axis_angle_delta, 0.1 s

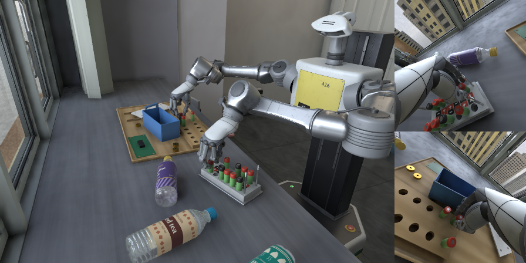R 600 -332 64, 0 0 -100, 99 -13 0, 10, tips 16 37 134, 26 63 136, 7 64 136, -11 43 69. L 690 88 68, 2 0 -100, -98 -21 -2, 23, tips 15 -31 135, 26 -71 136, 6 -70 136, -11 -45 67. Base. Camera 1076 702 521, -43 -79 -43, -88 48 0

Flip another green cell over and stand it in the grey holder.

right position: 0.0 -0.1 1.5; gripper: 0.0; thumb: 0.1 0.8 -0.2; index: -0.1 -0.5 -0.2; middle: 0.0 -0.4 -0.2; ring: 0.0 0.0 -0.2
left position: 0.0 0.0 1.3; gripper: 2.3; thumb: 0.0 0.1 0.0; index: -0.1 0.1 0.0; middle: 0.0 -0.1 0.0; ring: 0.0 0.1 0.3
base: 0.0 0.0 0.0
